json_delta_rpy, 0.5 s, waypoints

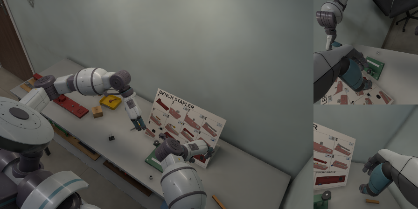R 647 -428 219, 28 -11 -95, 77 -56 29, 43, tips 21 26 153, 34 90 154, 9 90 155. L 650 -72 220, 28 -14 -95, 52 85 3, 44, tips 21 -26 153, 33 -90 155, 9 -91 155. Base. Camera -37 -653 1250, 58 40 -71, 58 -82 1

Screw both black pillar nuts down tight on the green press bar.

{"done": true}
